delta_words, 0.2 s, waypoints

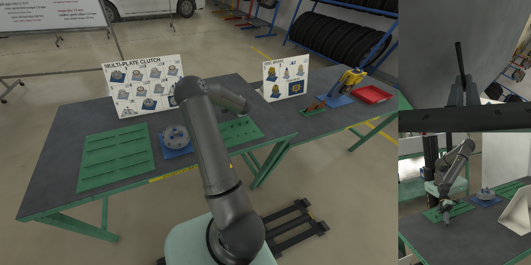R 234 601 738, 13 62 77, -33 -71 62, 5. Base. Camera 626, 0 75 66, 100 0 0

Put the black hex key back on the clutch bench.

R down 5 tipaway 0 close 5 B500500500
